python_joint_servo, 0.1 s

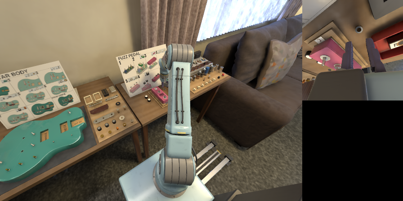R joints 36 47 6 83 -21 60 -27, 559 -322 850, -1 1 -100, -31 -95 -1, 24. Torso joints 461. Camera 7 142 1448, 58 -37 -73, -54 -84 0
arm.servo_j([0.635, 0.824, 0.101, 1.446, -0.368, 1.040, -0.478])
arm.gripper.move(0.024)
torso.move(0.461)

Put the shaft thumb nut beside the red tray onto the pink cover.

arm.servo_j([0.688, 0.850, 0.188, 1.434, -0.454, 1.027, -0.676])
